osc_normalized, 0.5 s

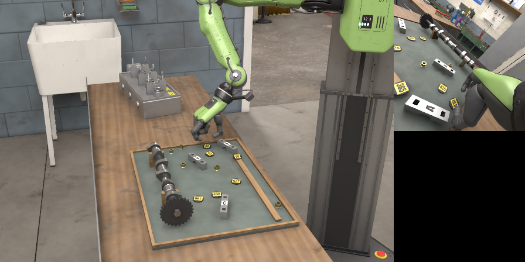R 316 -461 894, 3 -5 -100, 72 -69 6, 24, tips 16 20 107, 16 74 108, 6 44 74, -10 40 66. Base. Camera 1603 -112 1562, -87 -26 -43, -28 96 -1

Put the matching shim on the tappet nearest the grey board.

[0.000, -0.002, -0.034, 0.027, 0.015, 0.042, 0.51, 0.000, 0.000, 0.000, 0.000, 0.000, 0.000, 0.000, 0.000, 0.000, 0.000, 0.000, 0.000, 0.000, 0.000, 0.000]
